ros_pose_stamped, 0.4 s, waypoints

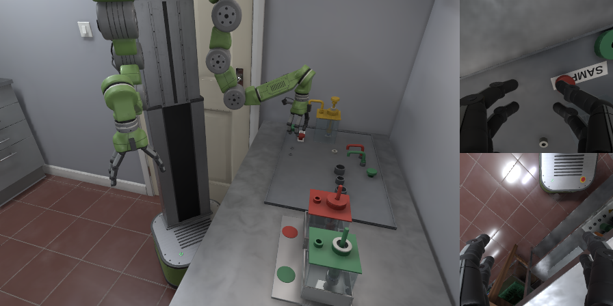R 373 -266 972, 0 0 -100, 0 100 0, 126, tips 18 -74 147, 18 74 147, -18 74 147, -18 -74 147. L 238 479 883, 0 0 -100, -42 91 0, 52, tips 18 34 147, 18 -34 146, -18 -34 146, -18 34 147. Base. Camera 1120 -323 1454, -76 39 -52, 46 89 -1
right_pose: {position: {x: 0.3733, y: -0.2657, z: 0.9721}, orientation: {x: 0.000, y: -1.000, z: 0.000, w: 0.001}}
right_gripper: {position: 0.1261}
right_thumb: {thumb_x: 0.0184, thumb_y: -0.0738, thumb_z: 0.1467}
right_index: {index_x: 0.0184, index_y: 0.0736, index_z: 0.1467}
right_middle: {middle_x: -0.0184, middle_y: 0.0736, middle_z: 0.1467}
right_ring: {ring_x: -0.0184, ring_y: -0.0736, ring_z: 0.1467}
left_pose: {position: {x: 0.2384, y: 0.4785, z: 0.8825}, orientation: {x: 0.216, y: -0.976, z: 0.001, w: 0.001}}
left_gripper: {position: 0.0519}
left_thumb: {thumb_x: 0.0185, thumb_y: 0.0342, thumb_z: 0.1466}
left_index: {index_x: 0.0184, index_y: -0.0337, index_z: 0.1461}
left_middle: {middle_x: -0.0184, middle_y: -0.0336, middle_z: 0.1464}
left_ring: {ring_x: -0.0184, ring_y: 0.0337, ring_z: 0.1470}
base: {forward: 0.0000, left: 0.0000, turn_left: 0.000}

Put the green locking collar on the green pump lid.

right_pose: {position: {x: 0.3730, y: -0.2662, z: 0.9721}, orientation: {x: 0.000, y: -1.000, z: 0.001, w: 0.001}}
left_pose: {position: {x: 0.1492, y: 0.5049, z: 0.9028}, orientation: {x: 0.335, y: -0.942, z: 0.001, w: -0.001}}
left_gripper: {position: 0.0520}
left_thumb: {thumb_x: 0.0190, thumb_y: 0.0342, thumb_z: 0.1458}
left_index: {index_x: 0.0184, index_y: -0.0339, index_z: 0.1461}
left_middle: {middle_x: -0.0184, middle_y: -0.0339, middle_z: 0.1464}
left_ring: {ring_x: -0.0184, ring_y: 0.0338, ring_z: 0.1469}
base: {forward: 0.0000, left: -0.0001, turn_left: 0.000}
